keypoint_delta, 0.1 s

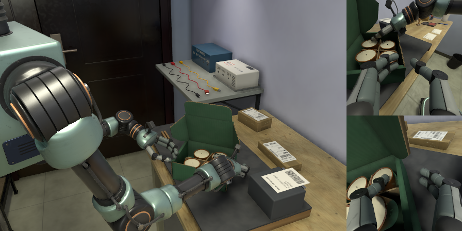R 202 664 857, 34 51 79, 83 24 -51, 66, tips 0 -42 146, 12 41 146, -12 41 147. L -28 624 855, 78 35 -51, -55 0 -84, 24, tips 0 21 146, 12 -20 147, -12 -20 148. Base. Camera 772, -1 47 88, 100 3 0

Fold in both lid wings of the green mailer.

R493504503493503500503502497t500500500i500500500m500500500 L500503500498500496503500504t500500500i500500500m500498501 B500500500
